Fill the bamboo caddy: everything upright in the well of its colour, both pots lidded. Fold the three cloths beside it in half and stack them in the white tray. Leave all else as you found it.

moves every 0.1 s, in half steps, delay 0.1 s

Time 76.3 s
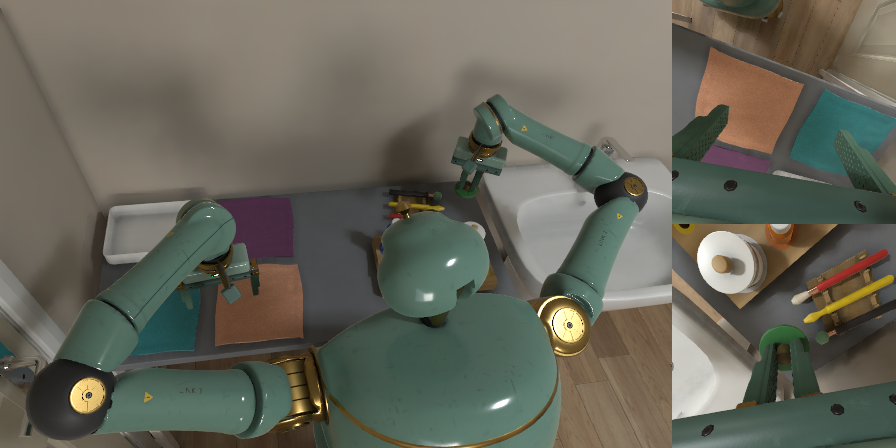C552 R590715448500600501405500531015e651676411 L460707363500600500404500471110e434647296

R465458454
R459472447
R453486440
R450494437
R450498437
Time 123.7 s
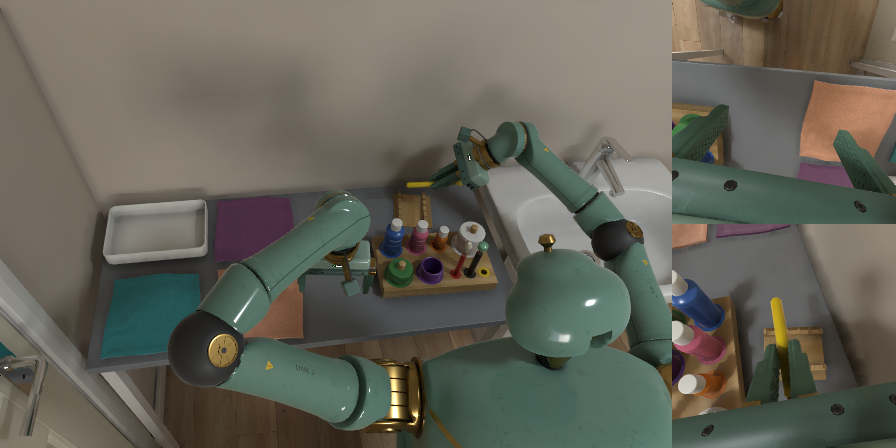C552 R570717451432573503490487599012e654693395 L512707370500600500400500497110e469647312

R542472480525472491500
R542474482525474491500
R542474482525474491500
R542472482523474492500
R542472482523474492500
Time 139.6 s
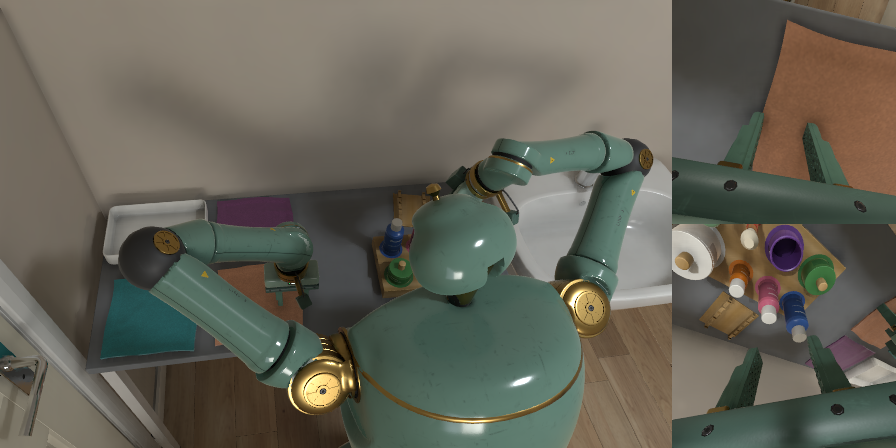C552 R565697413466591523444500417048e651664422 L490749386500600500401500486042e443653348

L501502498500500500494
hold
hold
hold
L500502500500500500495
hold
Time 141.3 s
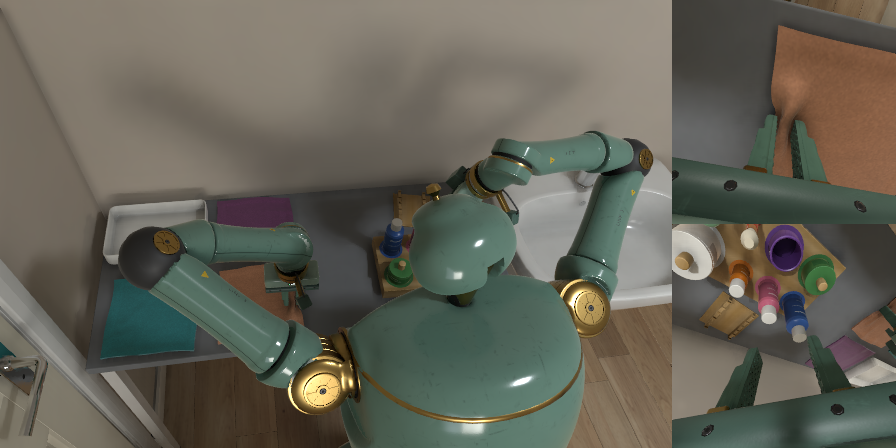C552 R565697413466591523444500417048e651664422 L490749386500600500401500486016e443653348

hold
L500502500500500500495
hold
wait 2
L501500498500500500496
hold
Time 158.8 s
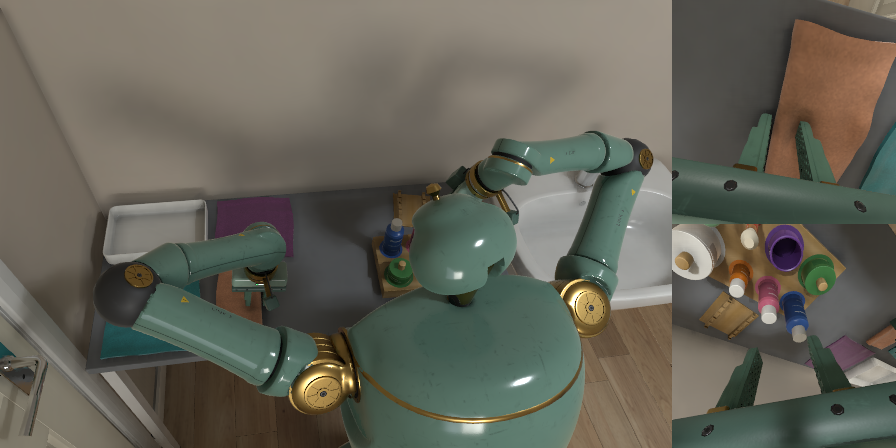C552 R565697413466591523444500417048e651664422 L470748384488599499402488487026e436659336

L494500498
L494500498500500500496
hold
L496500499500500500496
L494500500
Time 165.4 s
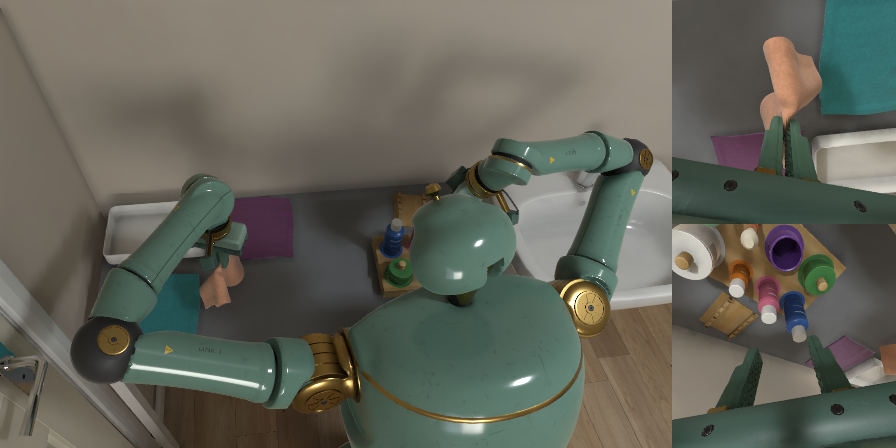C552 R565697413466591523444500417048e651664422 L454718389498600505402498518005e433663317

L478498502498518499500
L471498502497524501500
L466498504497528501500
L462498504497530501500
L458498503497532501500e490522503
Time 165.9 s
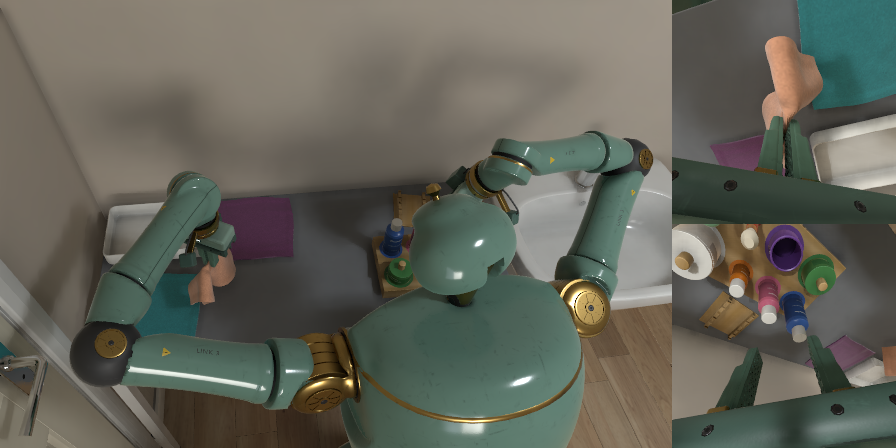C552 R565697413466591523444500417048e651664422 L447718390500600504406498534005e432666317

L458498503499534502500
L458498503499534502500
L460498503497534501500
L460498503497532501500
L458496503497532501500
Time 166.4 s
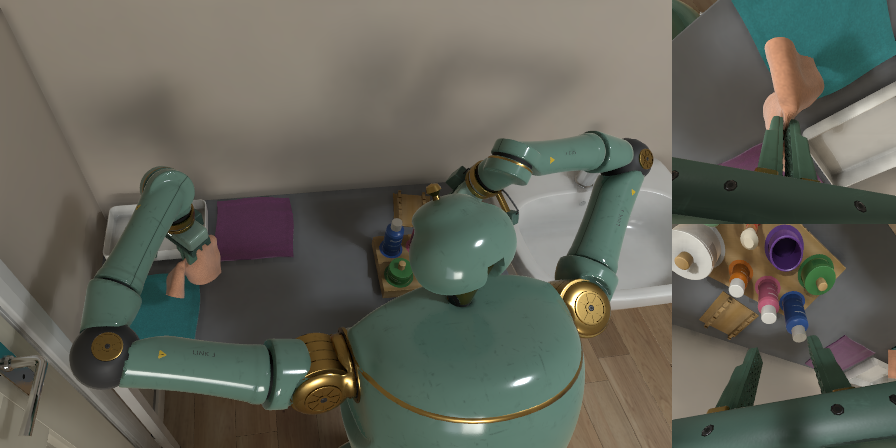C552 R565697413466591523444500417048e651664422 L436718391500600502421499562005e430670318

L460498503497534501500
L461500506499534502500
L462500509499534502500
L462500509499534502500
L464500509499534502500
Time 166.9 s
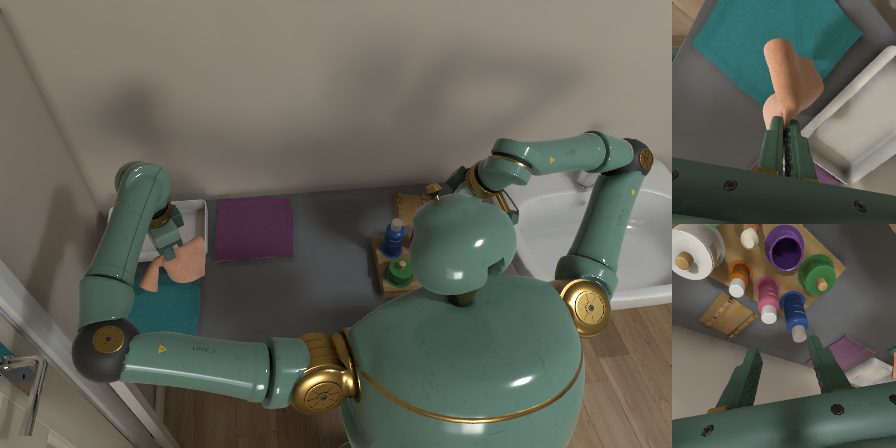C552 R565697413466591523444500417048e651664422 L425717393500600500444500583004e430671321

L466502510500532500500
L465500512502532501500e497508518
L465500512502534501500e497510518
L470502516500532500500
L475504520499526502500
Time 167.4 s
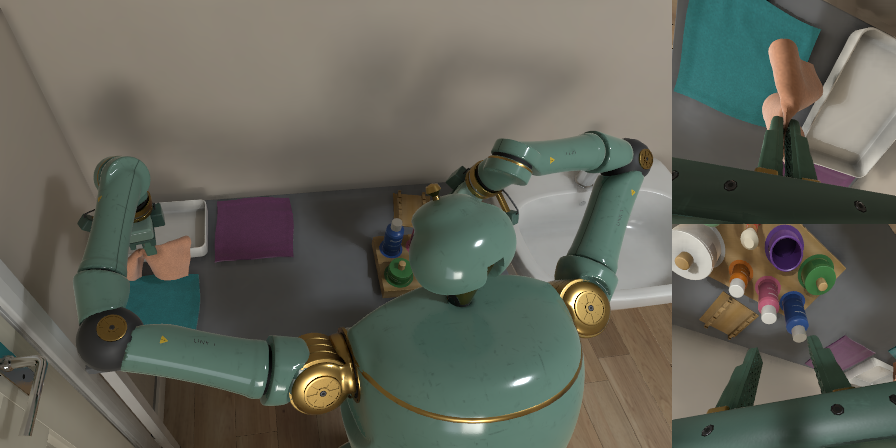C552 R565697413466591523444500417048e651664422 L416718397501600501472500596004e429672326

L481504527501516503500
L484504530
L489506534
L491508538
L491510538
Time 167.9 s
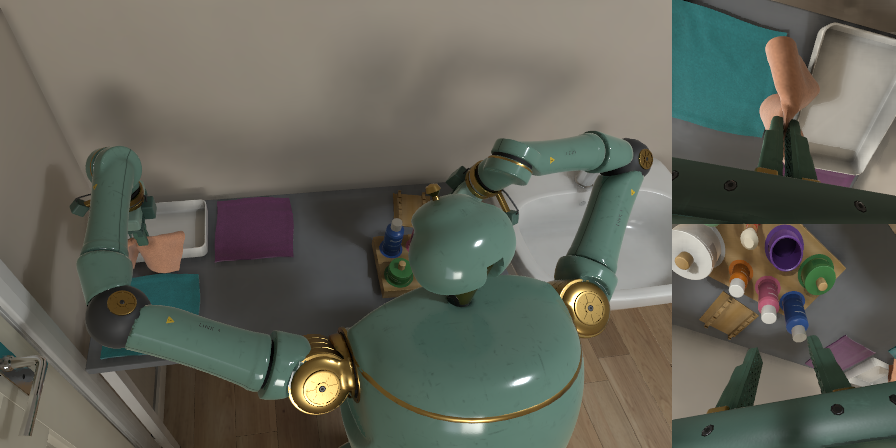C552 R565697413466591523444500417048e651664422 L411719404500600500484500599004e430671334

L493512534
L494514530
L495516528
L495518528
L496520526
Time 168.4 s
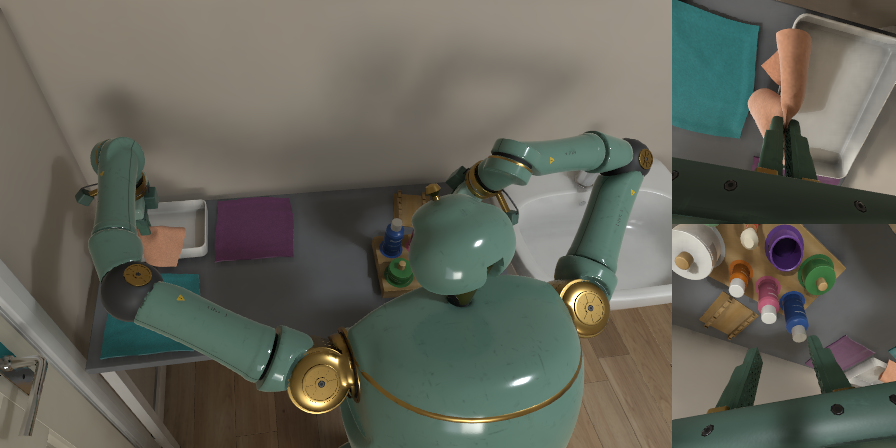C552 R565697413466591523444500417048e651664422 L409723414500600501484499599004e433670345

L496516522500500500500
L498512516
L499506508
hold
hold
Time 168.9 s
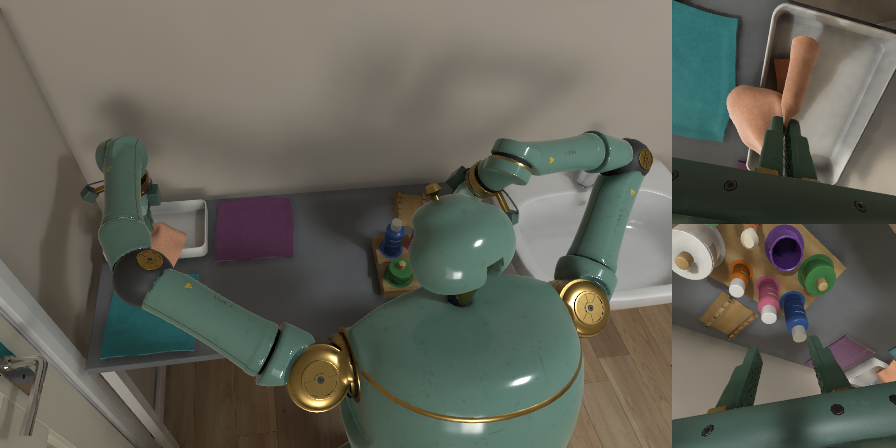C552 R565697413466591523444500417048e651664422 L408727419500600500484500599004e434672351

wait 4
L500504506
L499510514
L497514518
L496514520502500501500
L496514522
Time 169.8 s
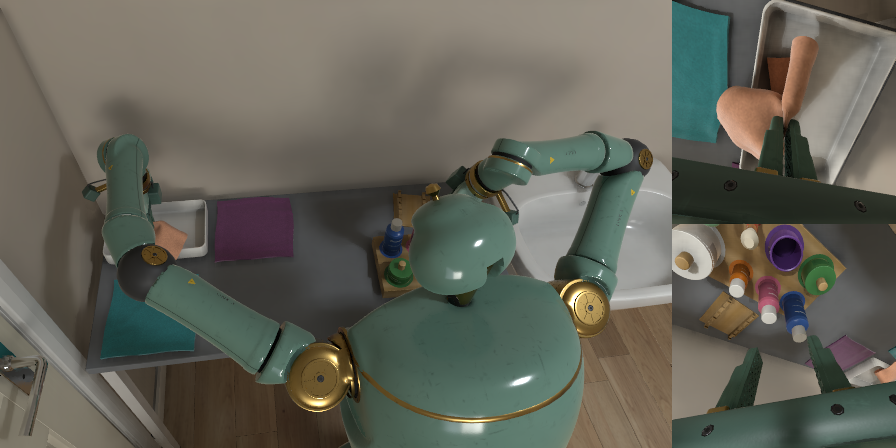C552 R565697413466591523444500417048e651664422 L408729422500600500484500599004e435673354

L496516522502502501500
L497516523504502501500
L498518521
L496518520504500501500
L496518522
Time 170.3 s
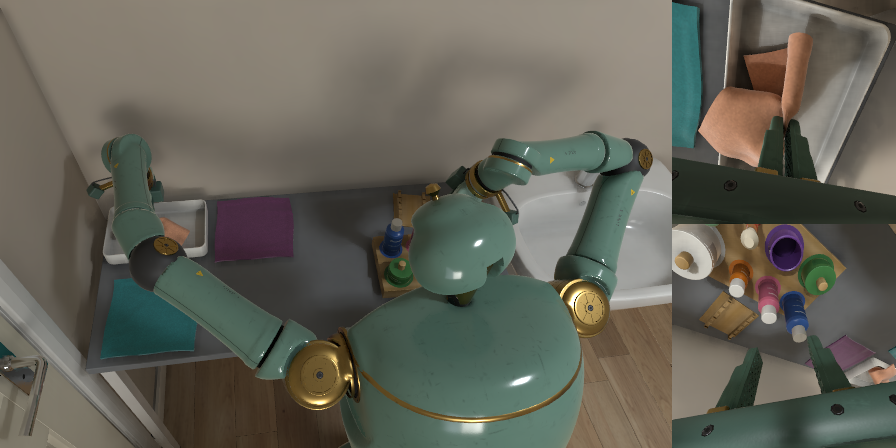C552 R565697413466591523444500417048e651664422 L407734428500600502484498599004e438677361

L497514518
L499512514504500501500
hold
hold
L500498500500502500500
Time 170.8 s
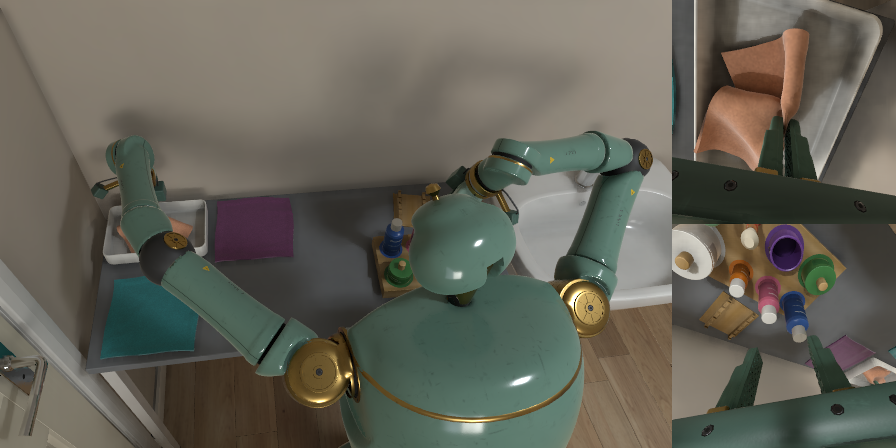C552 R565697413466591523444500417048e651664422 L406738432499600505484495599004e439680365

hold
hold
hold
hold
L499504502502500501500
L499510508
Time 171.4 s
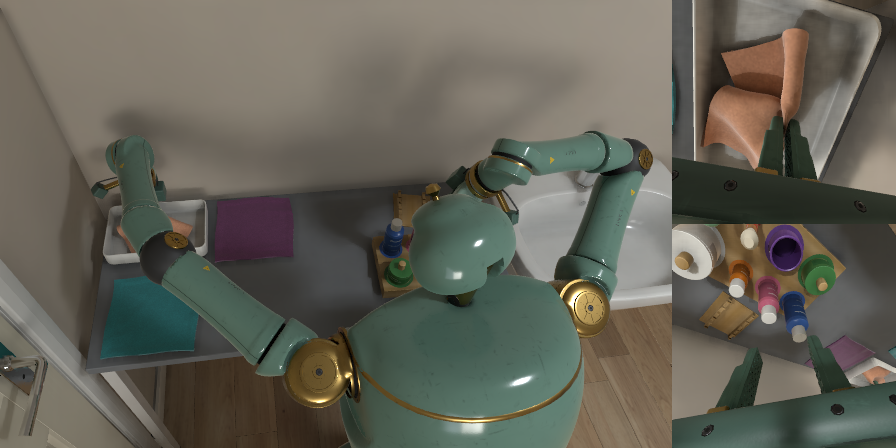C552 R565697413466591523444500417048e651664422 L406738433499600505484495599004e439680366

L498514510504500500500
L497516512
L497516507504500501500
L500518506
L501516503
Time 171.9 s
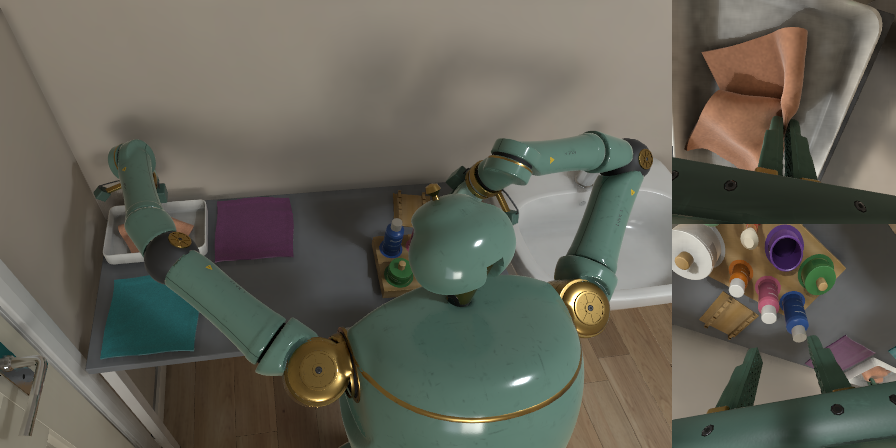C552 R565697413466591523444500417048e651664422 L405742435499600507484493598004e440682368

L501514498
L501508498
hold
hold
hold
L501498498500500500510
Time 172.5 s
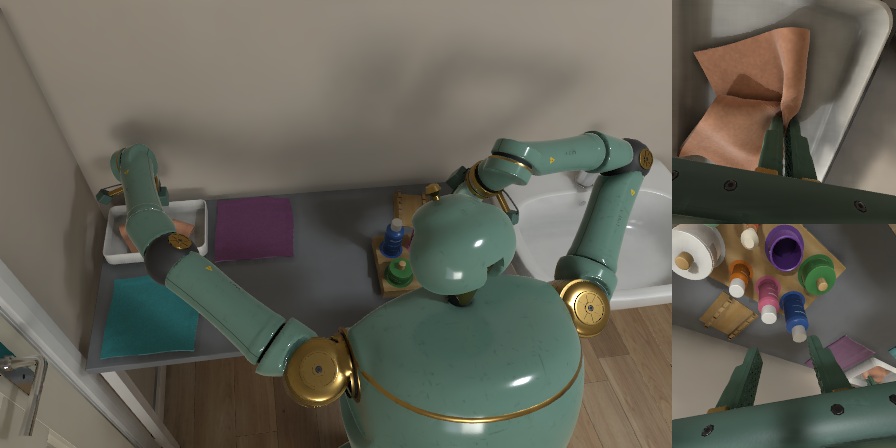C552 R565697413466591523444500417048e651664422 L405745435499600507484493598004e440684368

L500498500500500500520
L500498500
L500494500
L500486500
L500478500503500499500
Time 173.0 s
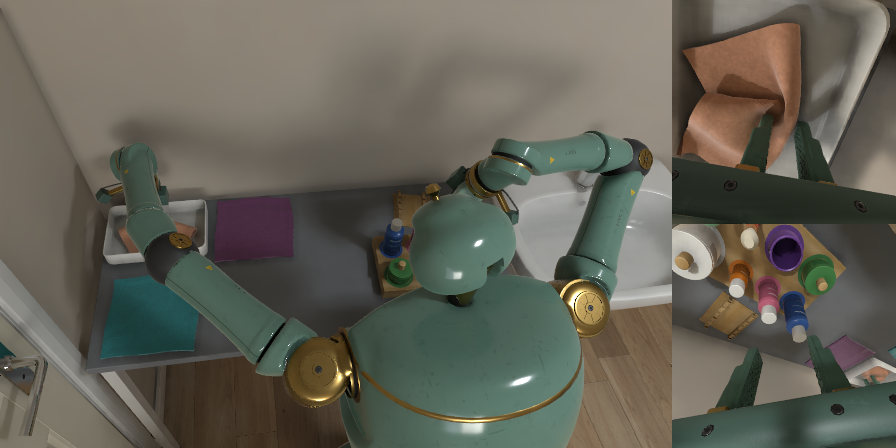C552 R565697413466591523444500417048e651664422 L405744435499600507484493598024e440683368

L500470500504500500500
L500466500504500501504
L503468499502496501500
L503472497500490500500
L507476494501482498500
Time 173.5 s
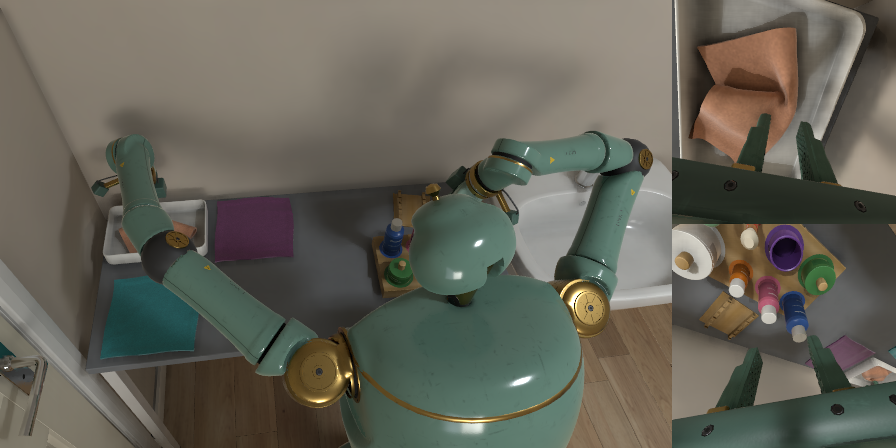C552 R565697413466591523444500417048e651664422 L406737436498600509482491598028e440680366

L510482491501474498500
L510484491499470497500
L512484492499468497504
L513484490499468497500e495490485
L512482487499468497500e491498486
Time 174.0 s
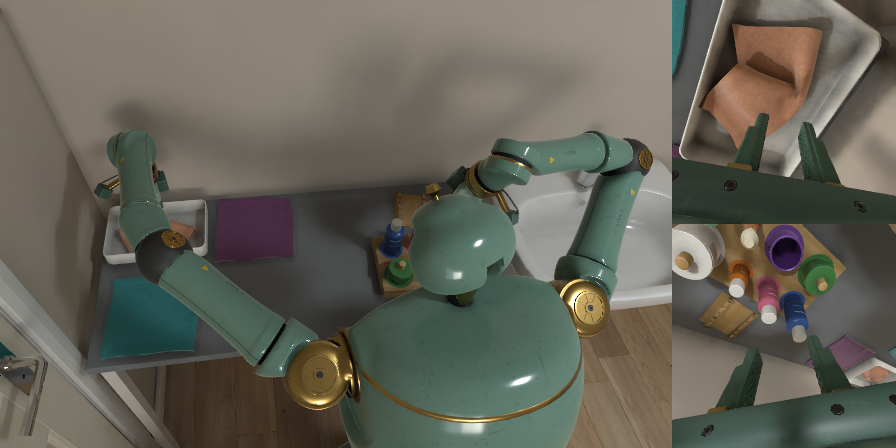C552 R565697413466591523444500417048e651664422 L408732434498600508457492590032e439676363

L512484487499468497500
L511484489499468497500
L510484491499468497500
L511484489499470497503
L510486491501474498500
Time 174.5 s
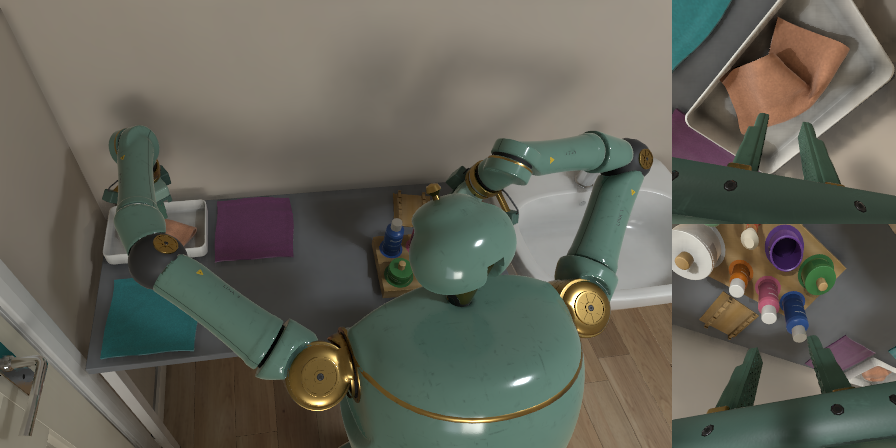C552 R565697413466591523444500417048e651664422 L411728431498600507433494574034e438673360

L509488493501478498500
L509490495499484497500
L506492496498488499500
L501496496500494500500
hold
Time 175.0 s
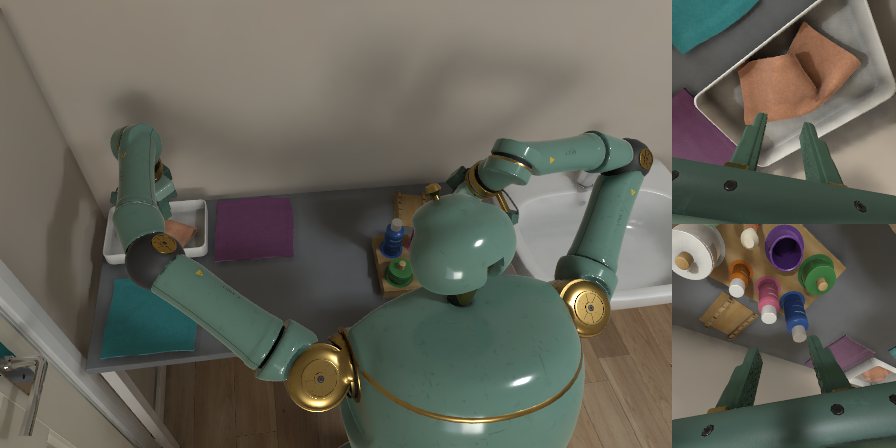C552 R565697413466591523444500417048e651664422 L413726429498600506421495561035e438670358

hold
hold
L508506497499496502500e495506491
L514514491499490502500
L523524486500484504500
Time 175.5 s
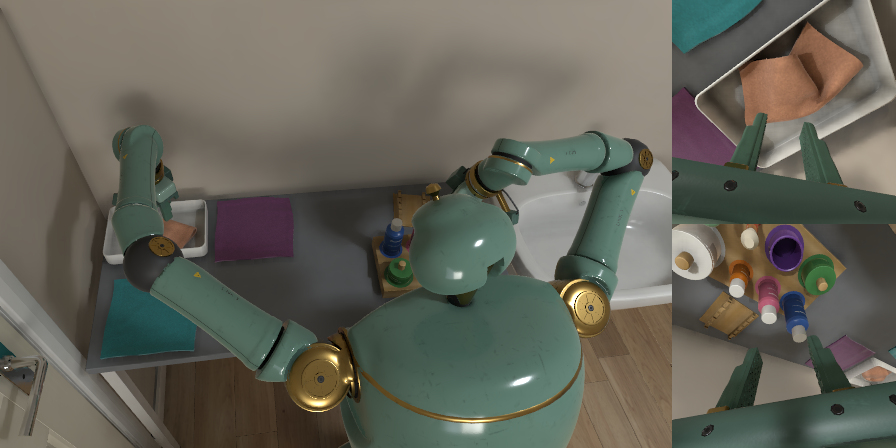C552 R565697413466591523444500417048e651664422 L414727429498600506420495560035e437671357

L529530481501480507500
L532534478500478506500
L530534480500478506500
L521532485500484504500
L515530489501490503500
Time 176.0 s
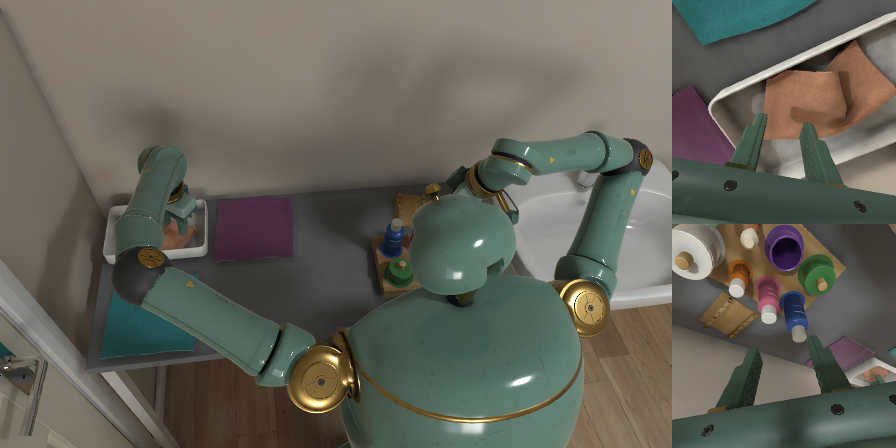C552 R565697413466591523444500417048e651664422 L421736424491599505411489544035e435670350

L509530493499496502500
L506530496499500502500
L505526498
L501520498502500501500
L501512498
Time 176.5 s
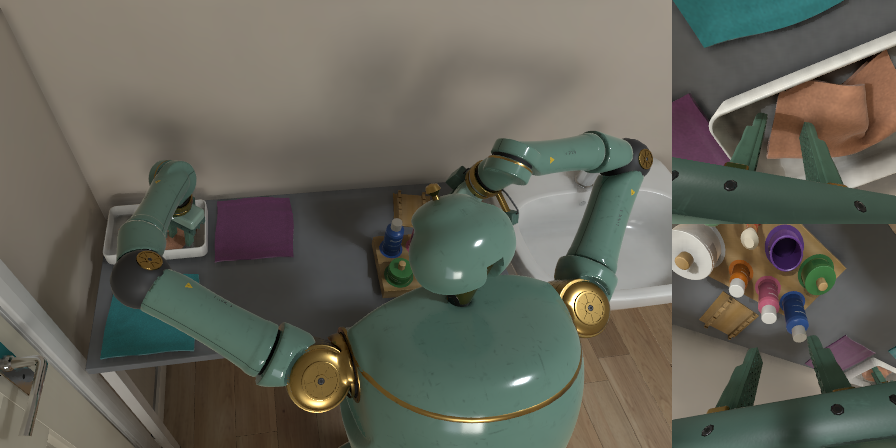C552 R565697413466591523444500417048e651664422 L422743423489599505410488541035e434671350

hold
hold
hold
L500504500
L500510500
L501512498
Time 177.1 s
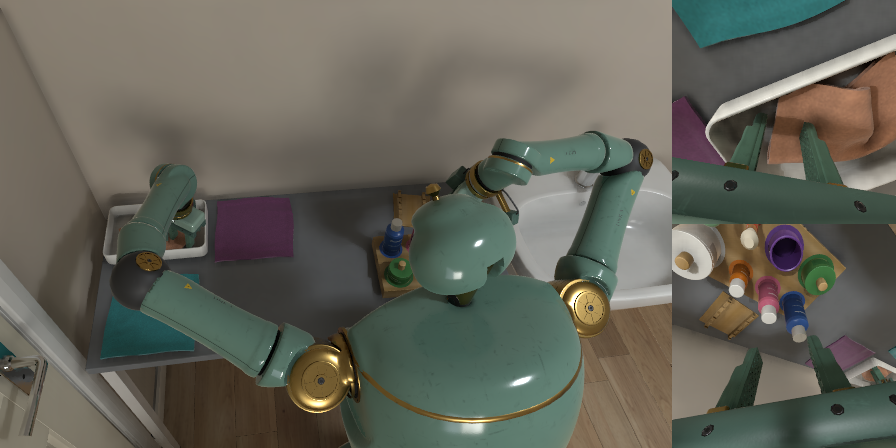C552 R565697413466591523444500417048e651664422 L422745423489599505410488541035e434672350

L501512498
hold
hold
hold
L498502499500500500496
L497502501500500500492
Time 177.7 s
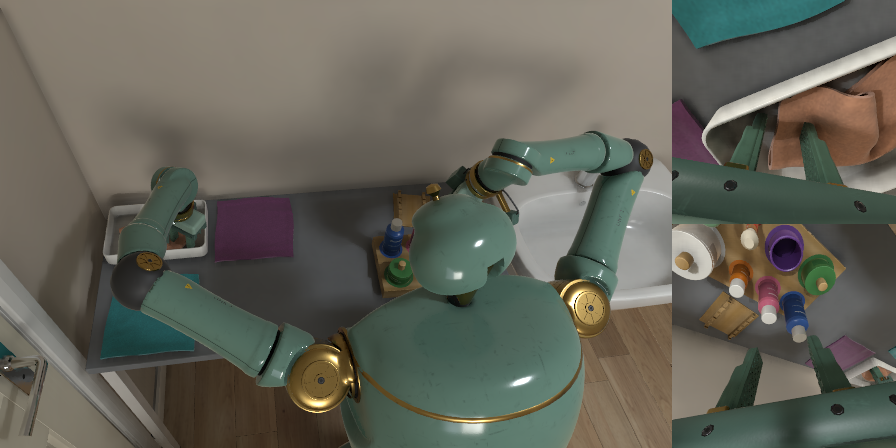C552 R565697413466591523444500417048e651664422 L422747423489599506410487541036e434673350

L496502500
L496502500500500500495
L496502500
L496502500498500499496
L495502502
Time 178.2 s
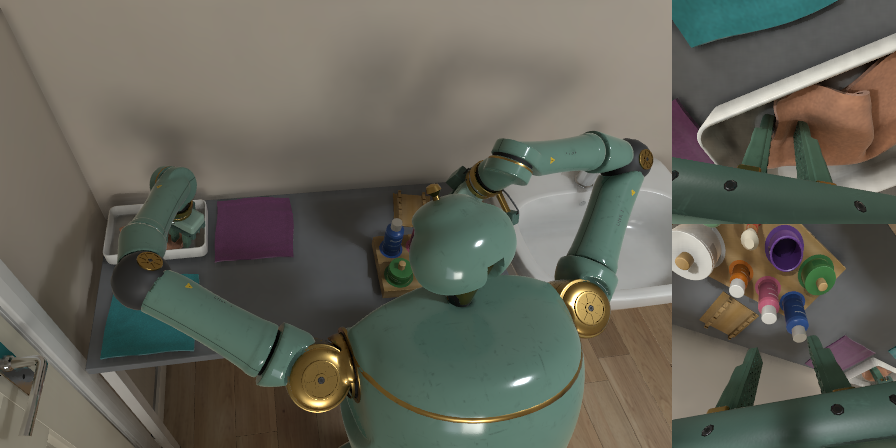C552 R565697413466591523444500417048e651664422 L421747423488599506410487541019e434673350

L495502502500500500496
L496502500
L496502500500500500493
L493502501
L493504501
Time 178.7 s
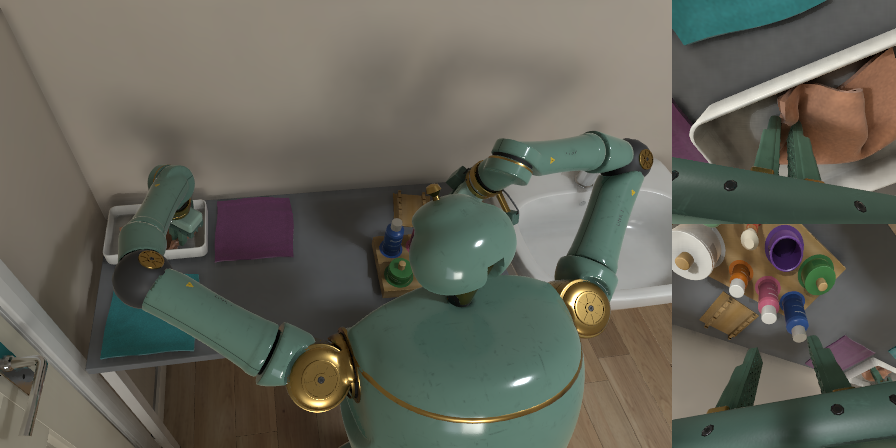C552 R565697413466591523444500417048e651664422 L420747424488599506410487541009e434673351

hold
hold
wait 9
L499502497500500500495
L499502497500500500495
hold
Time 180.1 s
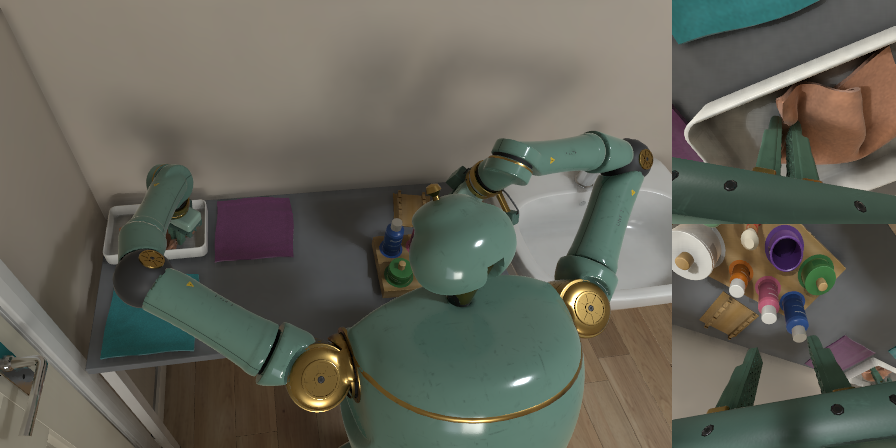C552 R565697413466591523444500417048e651664422 L420746424488599506410487541007e434673352

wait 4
L500496500498492499500
L501488503498484499500
L503480503500480500500
L506476507500476500500
L506480511500472500500
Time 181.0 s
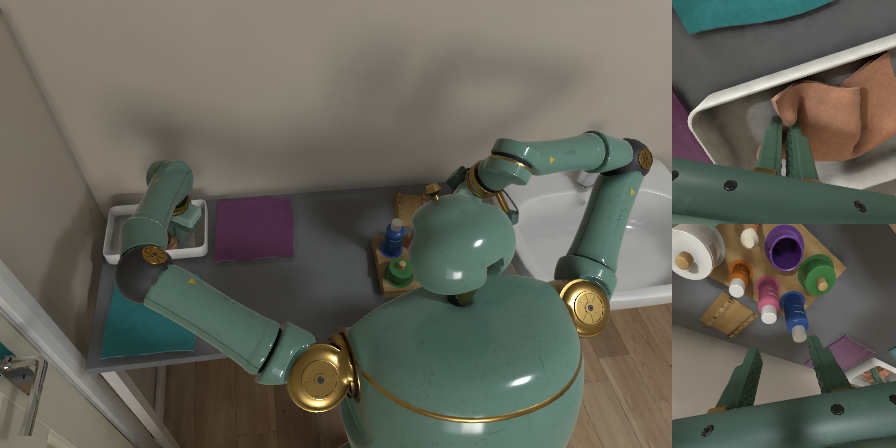C552 R565697413466591523444500417048e651664422 L420744425488599504406487533006e435672353

L507488514500470500500
L509492514501470498500
L510494517501470498500
L509494516500468500500e508508523
L509494516500470500500e507510520
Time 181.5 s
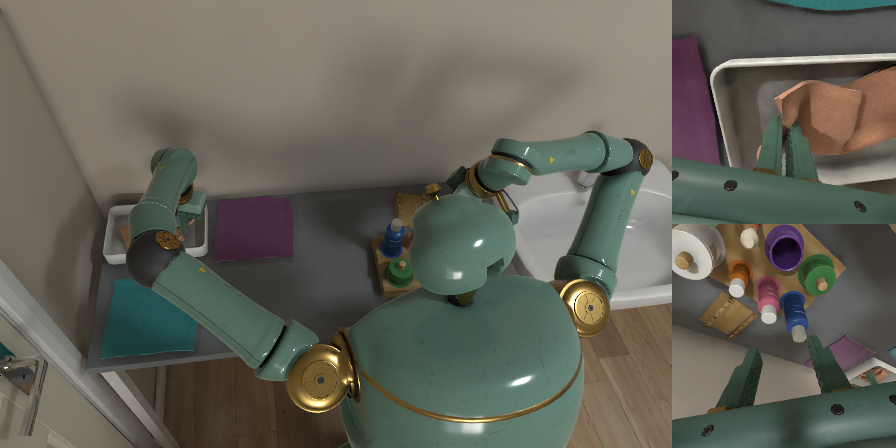C552 R565697413466591523444500417048e651664422 L422741429489599501401489506005e439669359

L509496516501470498500e506512522
L509496516501470498500e505512519
L507496514500474500500e507514516
L507496509500480500500e504510512
Le502504505
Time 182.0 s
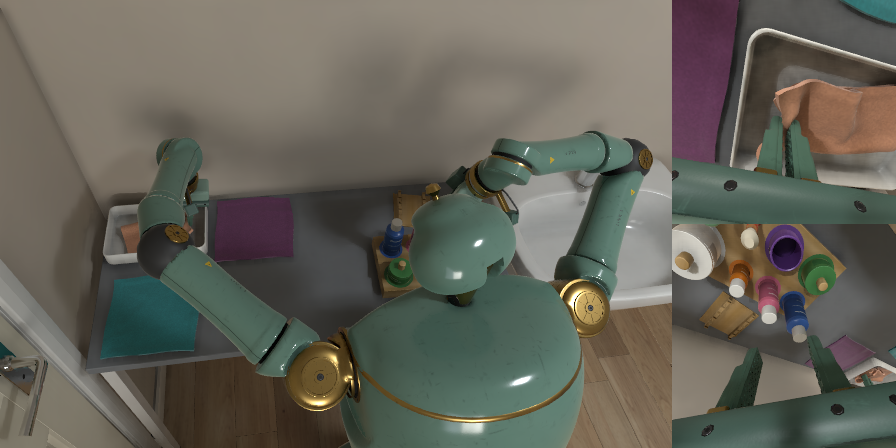C552 R565697413466591523444500417048e651664422 L424740433490599498403489480005e441672364

L502498501502496501500
hold
hold
L506506500503500488500
L513512501505500476500
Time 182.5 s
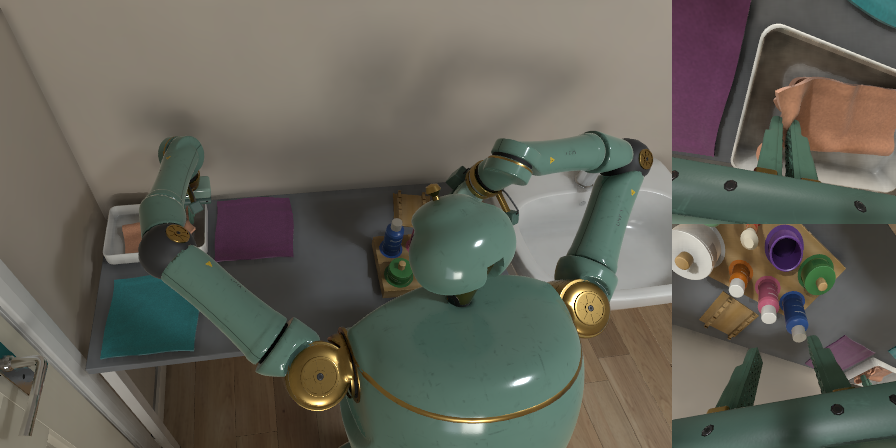C552 R565697413466591523444500417048e651664422 L425740434490599498404489475005e441672364

L511516500504500478500
L507516499504500484500
L503516497504500489500
L501514496503500493500
L500508496501500496500
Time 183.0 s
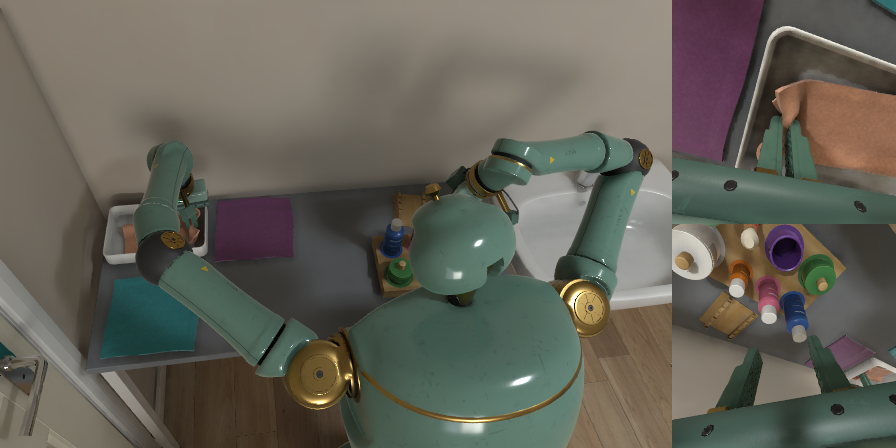C552 R565697413466591523444500417048e651664422 L427744434505600502403506475005e439677363

hold
hold
hold
L498498499500502500510
L494498498500502500514
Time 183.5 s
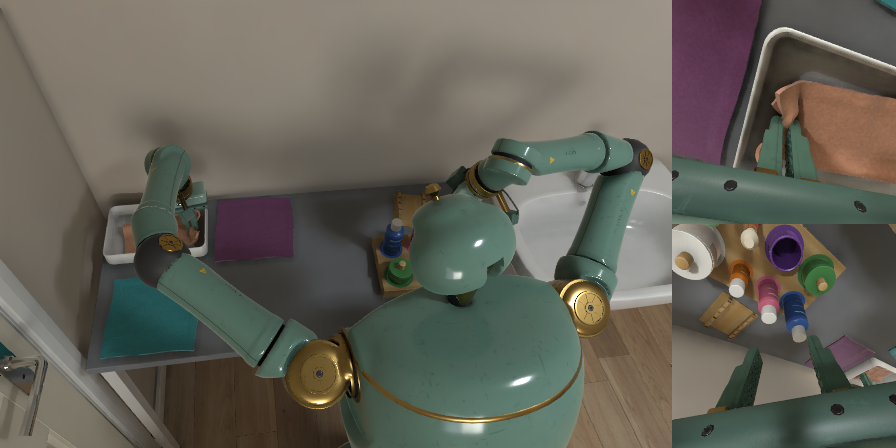C552 R565697413466591523444500417048e651664422 L427745434507600502403507476005e438678363

L493498497
L493494497
L497488497
L499480497
L498472499
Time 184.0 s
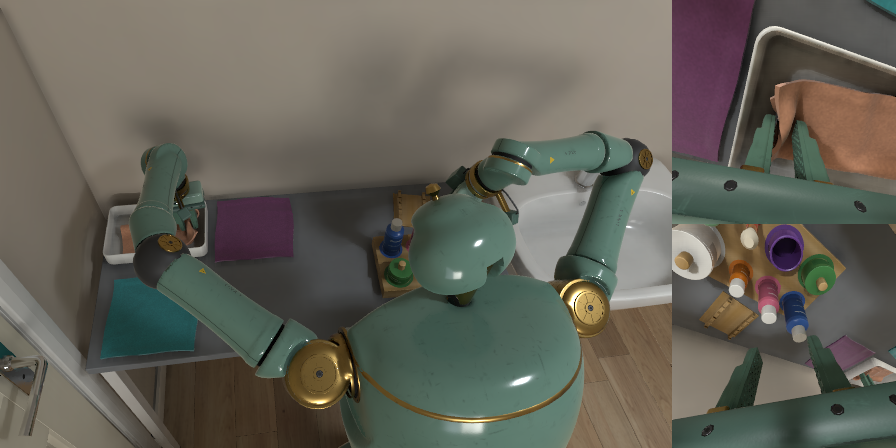C552 R565697413466591523444500417048e651664422 L425744433507600502403507476019e438677362

L498468499
L499468497500502500500
L498470495
L497472490500506500500
L494472487500510500503
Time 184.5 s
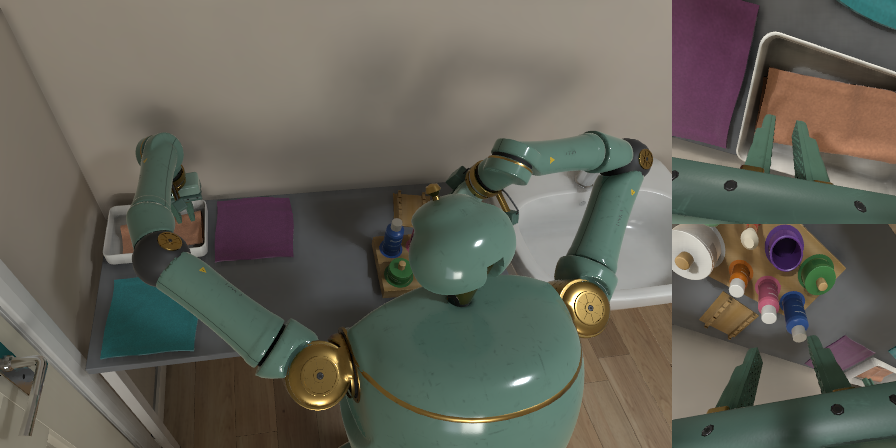C552 R565697413466591523444500417048e651664422 L425736433507600502403507478019e439674362

L493474480498518499500
L490474472498524499503
L485476466500528500500
L486480464500528500500
L492488477500518500500
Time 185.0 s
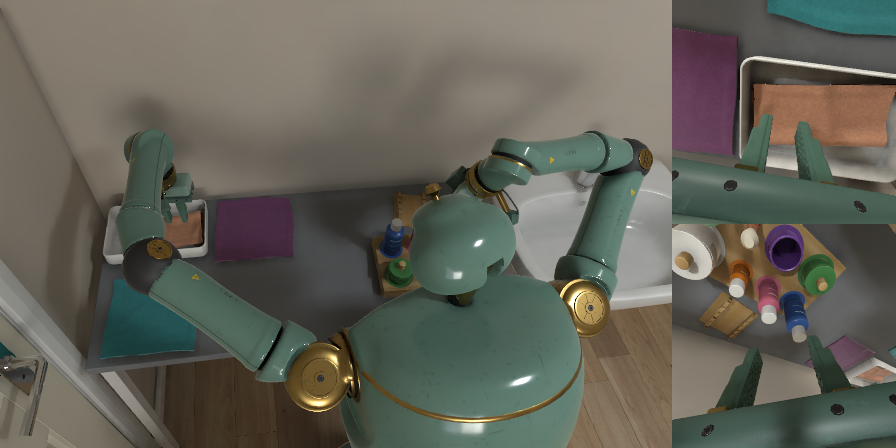C552 R565697413466591523444500417048e651664422 L422729426507600501400507497025e437672356

hold
hold
L500498496500504500500
L497498490500508500500
L496498488500514500500
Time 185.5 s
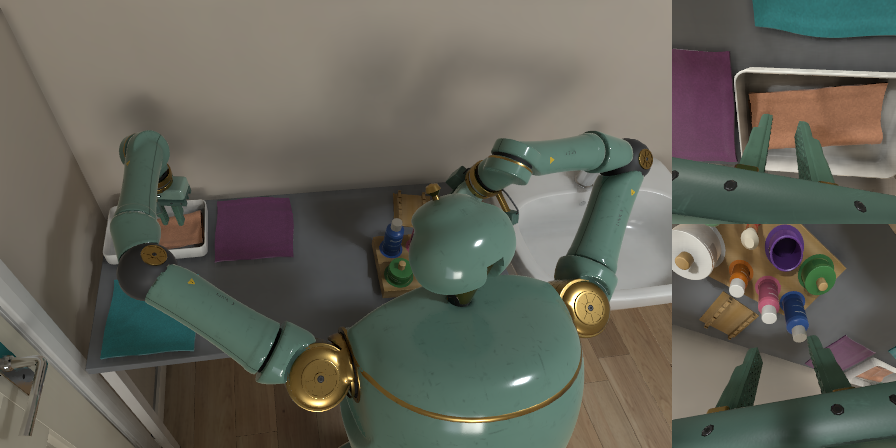C552 R565697413466591523444500417048e651664422 L421728424507600500400507505025e435672354

L496498483500518500503
L496500479500524500500
L494500476498528499500
L493500475498530499500
L493500474500532500500
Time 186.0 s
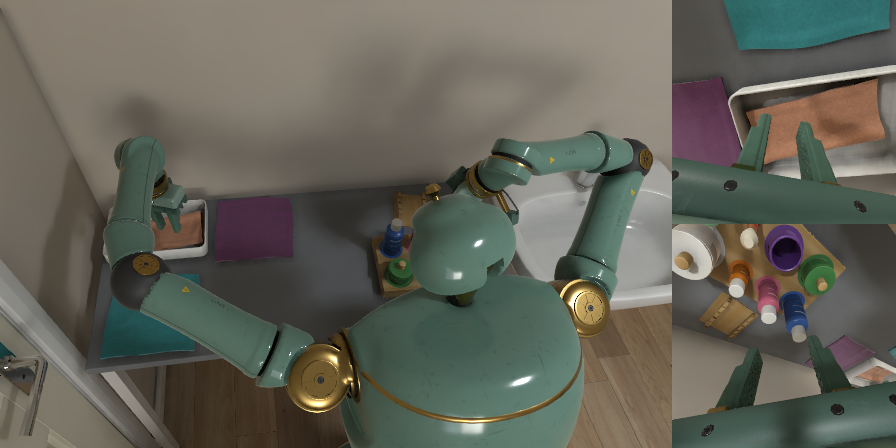C552 R565697413466591523444500417048e651664422 L419728419507600498404507525028e434673350

L494500472501532498500
L492500471500532500503
L491500473500532500500e488514480
L493498474500532500500e489516478
L491500473498532499500
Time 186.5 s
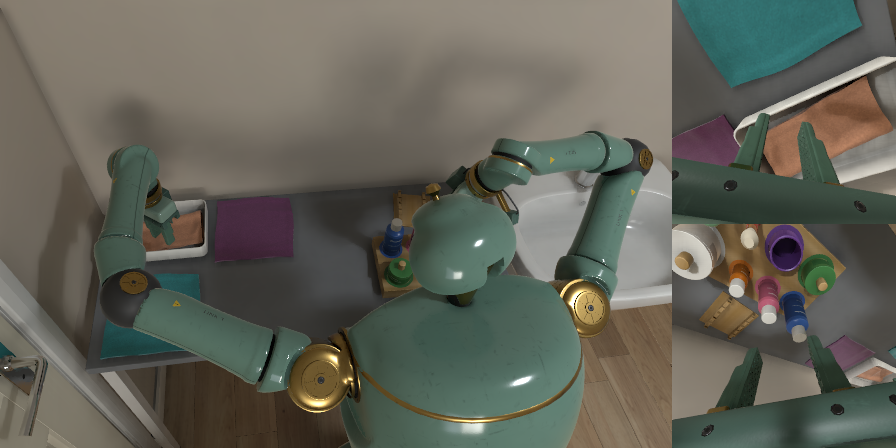C552 R565697413466591523444500417048e651664422 L417729412506600497416507553031e431675344

L493500474498532499500
L493500474500532500500
L493502474500532500503
L494506476500532500500
L494508478498532499500
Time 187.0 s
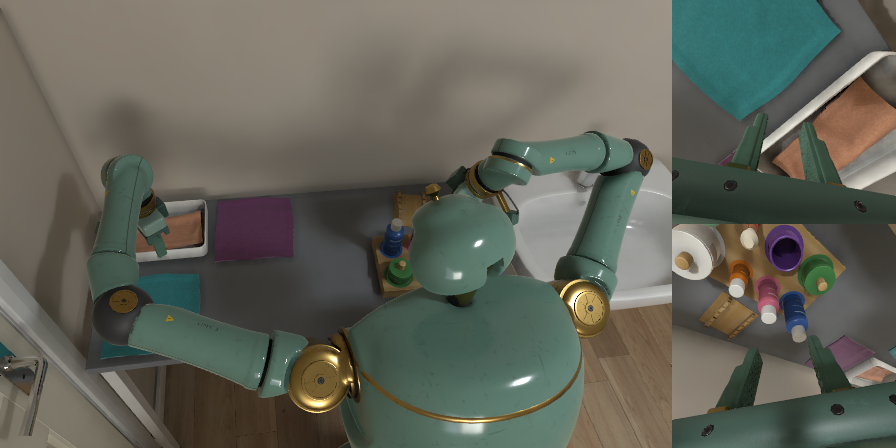C552 R565697413466591523444500417048e651664422 L415729405505600495435507576034e429678338

L494508478498532499500
L495508481500532500500
L495508481500532500500
L494508478498532499500
L496508479498530499500
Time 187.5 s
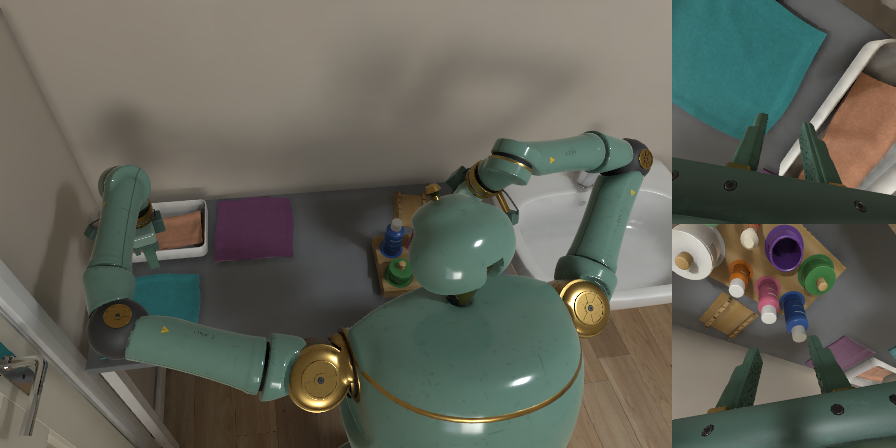C552 R565697413466591523444500417048e651664422 L413732400503600493461508592034e427681333

L497508481500528500500
L495508485500526500500
L496506488500522500500
L497504490500514500500
L499502493500510500500
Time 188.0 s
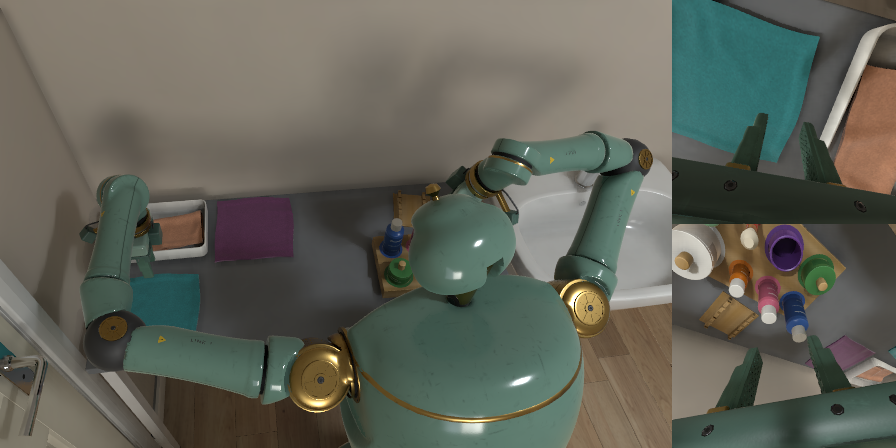C552 R565697413466591523444500417048e651664422 L412734396501600492484508598034e427683329

L500500496
hold
hold
L499506502
L500516504
L501528507
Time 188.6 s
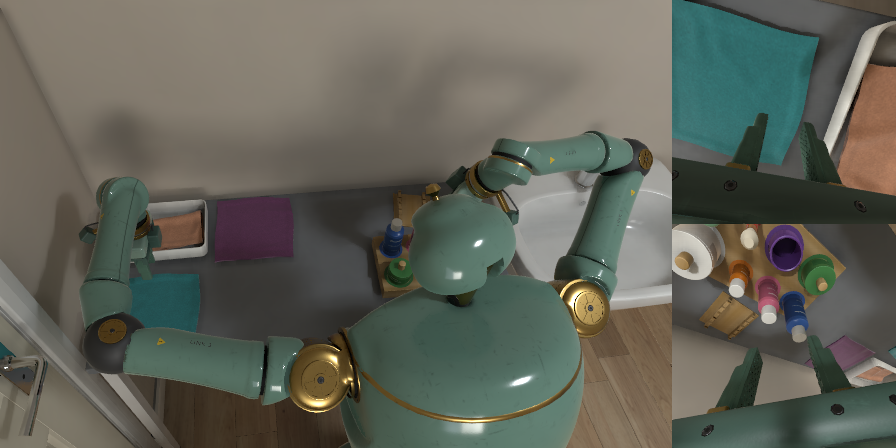C552 R565697413466591523444500417048e651664422 L412735395501600492487508599034e427684329

Re500500500 L501532507e499516508
L500534506
L500534506
L501528507
L500520504
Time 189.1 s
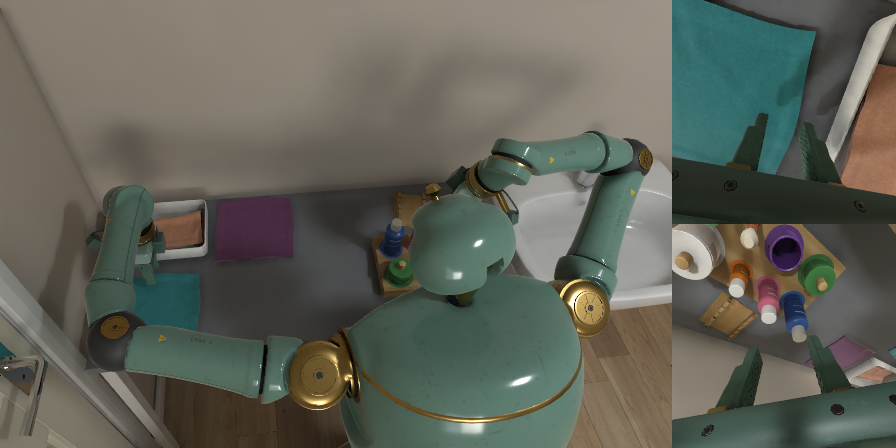C552 R565697413466591523444500417048e651664423 L412744398501600492487508599034e426687331

L499510502
hold
hold
hold
L501502498
L501506498
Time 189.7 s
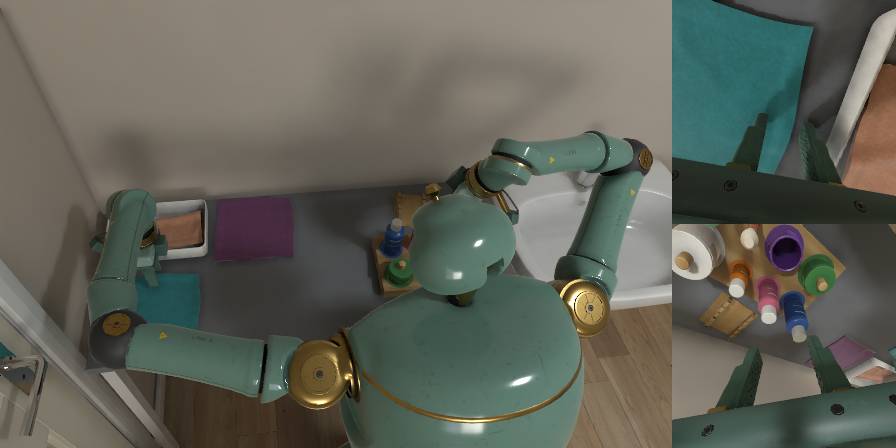C552 R565697413466591523444500417048e651664422 L412747398501600492487508599034e426687332

L501508498
L501508498
hold
hold
L501502498500500500496
